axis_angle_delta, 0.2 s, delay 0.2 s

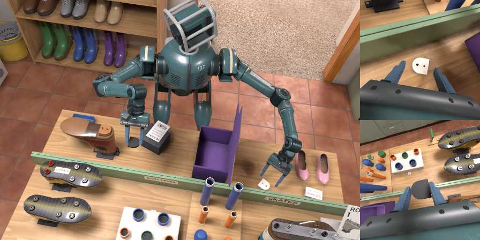R 582 -244 334, 54 -7 -84, -15 -99 -1, 46. L 618 391 55, 41 -36 -83, -67 -74 -1, 72. Base. Camera 1278 -131 1456, -58 6 -81, 2 100 5

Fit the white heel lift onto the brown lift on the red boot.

right position: 0.0 0.0 0.0; gripper: 3.7
left position: 0.5 -0.9 -1.6; rotation: -0.01 0.01 1.00 0.1; gripper: 7.0
base: 0.0 0.0 0.0
